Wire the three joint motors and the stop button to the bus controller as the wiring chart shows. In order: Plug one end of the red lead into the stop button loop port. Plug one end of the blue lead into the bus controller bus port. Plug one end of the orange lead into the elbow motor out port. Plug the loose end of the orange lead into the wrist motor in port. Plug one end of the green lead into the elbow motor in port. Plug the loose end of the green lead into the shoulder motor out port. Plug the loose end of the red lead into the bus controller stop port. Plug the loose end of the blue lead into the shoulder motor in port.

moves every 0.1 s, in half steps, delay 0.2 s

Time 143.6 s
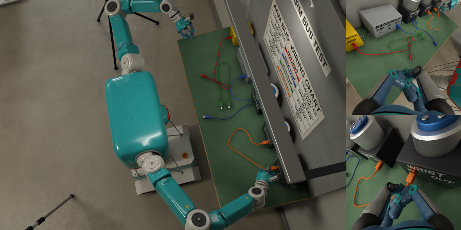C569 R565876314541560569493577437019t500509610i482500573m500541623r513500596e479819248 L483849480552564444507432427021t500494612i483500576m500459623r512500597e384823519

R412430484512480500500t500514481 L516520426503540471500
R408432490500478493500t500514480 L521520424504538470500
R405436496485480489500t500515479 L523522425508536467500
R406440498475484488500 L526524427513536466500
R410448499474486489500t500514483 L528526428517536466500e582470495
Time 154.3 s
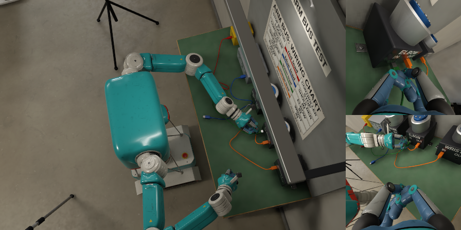C569 R522848307528567569514568428019t500509611i482500573m500541623r513500596e443819236 L559881362575531442525405482008t500492612i483500576m500471623r512500597e481865455

Lt500485480
Rt500514482 Lt500485481
Rt500514481 Lt500486483
Rt500514480 L502496501t500486484
L512496503
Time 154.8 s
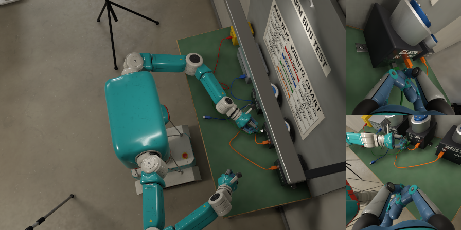C569 R522848308528567569514568428020t500509611i482500573m500541623r513500596e443819236 L559881363575531442525405482008t500492611i483500576m500471623r513500597e481865455

Rt500514483 L519496504
L513496501
Rt500514482 L508498502501500498500t500485482
Rt500514481
Rt500514480 Lt500485481
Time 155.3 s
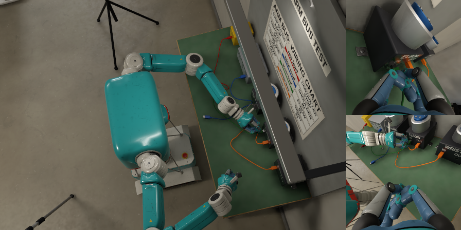C569 R522848307528567569514568428019t500509611i482500573m500541623r513500596e443819236 L562881363575531442525405482008t500492612i483500576m500471623r513500597e481864454

hold
Rt500513483 Lt500486484
hold
Rt500514482 Lm500495499
Rt500514481 Lm500491499
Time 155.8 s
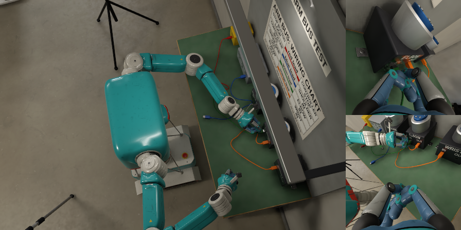C569 R522848307528567569514568428019t500509611i482500573m500541623r513500596e443819236 L562881363575531441525405482008t500492612i483500576m500471623r512500597e481864453

Rt500514480 Lt500486483m500491499
Lm500489500
Rt500514483 Lt500486482m500492501
Lt500485480m500495501
Rt500514482 Lt500485479
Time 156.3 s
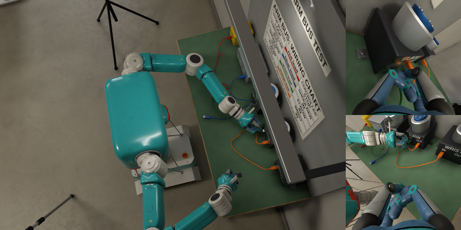C569 R522848307528567569514568428019t500509611i482500573m500541623r513500596e443819236 L563881363575530442524405482017t500492612i483500576m500462622r513500597e481864453

Rt500514481 Lm500497501
Rt500514480
Lt500486482
Rt500513483
Lt500485481
Rt500514482 Lt500485480
Rt500514481 L495496497506502501500
Rt500514480 L485494489524504507500t500486482
L477494484540506512500
